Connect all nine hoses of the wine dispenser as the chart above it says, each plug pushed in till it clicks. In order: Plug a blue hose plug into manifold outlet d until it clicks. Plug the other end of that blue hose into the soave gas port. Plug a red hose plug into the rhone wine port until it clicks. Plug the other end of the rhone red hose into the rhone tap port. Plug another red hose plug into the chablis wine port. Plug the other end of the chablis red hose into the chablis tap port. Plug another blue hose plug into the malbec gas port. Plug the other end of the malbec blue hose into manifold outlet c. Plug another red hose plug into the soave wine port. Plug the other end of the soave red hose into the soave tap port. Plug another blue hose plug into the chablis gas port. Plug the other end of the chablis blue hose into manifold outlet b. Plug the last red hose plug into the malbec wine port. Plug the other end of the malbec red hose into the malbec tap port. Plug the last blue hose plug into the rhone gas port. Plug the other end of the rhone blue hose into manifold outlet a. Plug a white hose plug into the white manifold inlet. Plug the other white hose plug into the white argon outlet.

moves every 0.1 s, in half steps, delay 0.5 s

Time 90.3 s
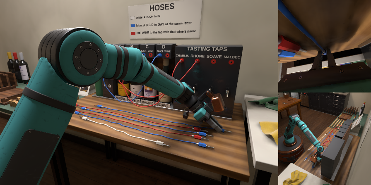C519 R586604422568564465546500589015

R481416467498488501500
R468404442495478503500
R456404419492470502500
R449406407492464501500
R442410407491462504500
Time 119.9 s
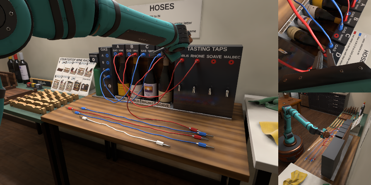C519 R529529476494540591443423530015

R510500527
R500500509
R497500504502504499500
hold
hold
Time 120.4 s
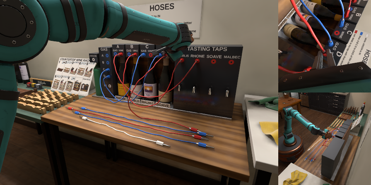C519 R532528481493541591443423530015

hold
R496500502
R496500500500502500510
R496500500500502500508
hold
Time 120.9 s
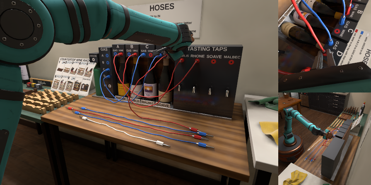C519 R533528483494540591443423530015

hold
R496494493501500497500
R488488477496500493500
R476480456492498486500
R459466424485498476500
R446458400481498469500
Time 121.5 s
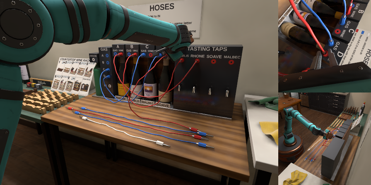C519 R532529483494540591444423530023

R443460381479502464500
R447464370476508463500
R460478365477518465500
R473490364476528470500
R490506372481538476500
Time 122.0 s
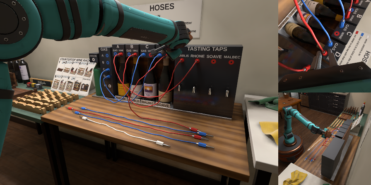C519 R530527478496543590439428532023

R501516383484544482500
R511528396486548483500
R518536405486550486500
R525546416485550487500
R528556425485550489500
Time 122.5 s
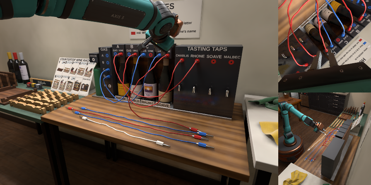C519 R520521450518556581427452549023

R535566438485550490500
R538574446482550490500
R544582454482550491500
R547588461481550493500
R549592467483550495500
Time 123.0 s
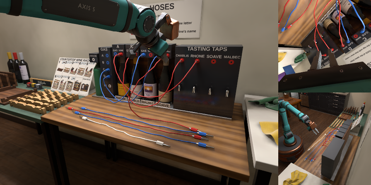C519 R523527431545560566441464573023

R552594468483550494500
R550594469483550495500
R550596468480550496500
R549596469480550499500
R550596470480550500500
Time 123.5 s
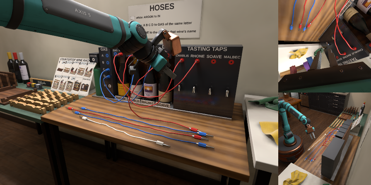C519 R530542420567563540467476591023

R550596476482552502500
R549596487484552503500
R547596508488552502500
R544594528490552502500
R541590549494552502500
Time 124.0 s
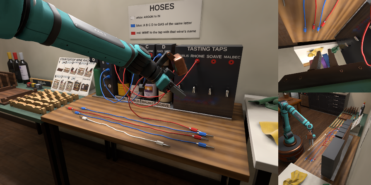C519 R542563413577564505503490599023

R538584559496548501500
R530568557498540501500
R522552547500532500500
R514532531499522498500
R508518519
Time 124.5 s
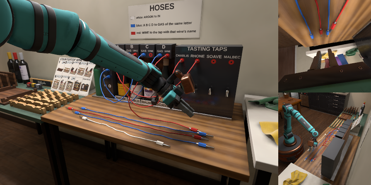C519 R551581412572565475534499594023

R501508509500506500500
hold
R498498501
hold
hold
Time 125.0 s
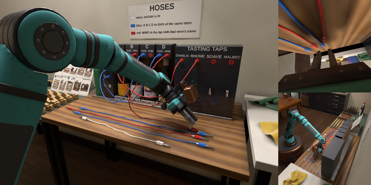C519 R557594423562565456558500581023

hold
hold
hold
hold
R497510500499506498500
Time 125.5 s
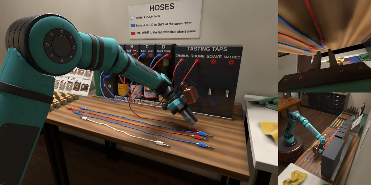C519 R557596424561565454560500580023

R496524498500510497500
R494536499500510497500
R497538500500508500500
R497532500500504500500
R499526498
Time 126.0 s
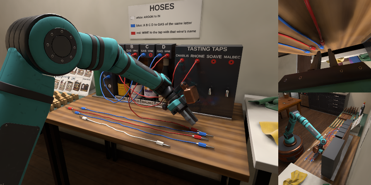C519 R557596424561565454560500580023

R499516498
hold
R497504500500500500478
hold
hold
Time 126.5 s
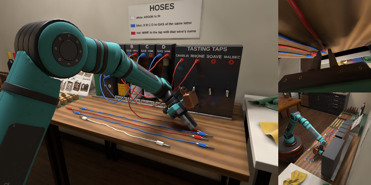C519 R557602424559564451564500577023

hold
R499496498
R497472497
R495444491500496500500
R485420473500482500500
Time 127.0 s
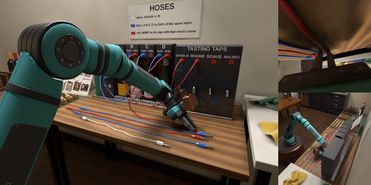C519 R557604424559564450564500576015

R476414455500470500500
R468422441502458499500
R466430436502454499500
R469432441500450500500
R475430450500450500500
R488424468500450500500
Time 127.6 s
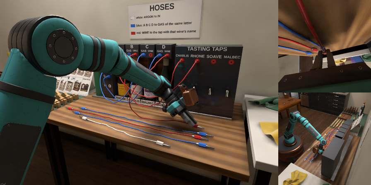C519 R556596422561564453561500579015

R501418485500450500500
R512412498500450500500
R516408509500450500500
R520406511502450500500
R521406514502450500500
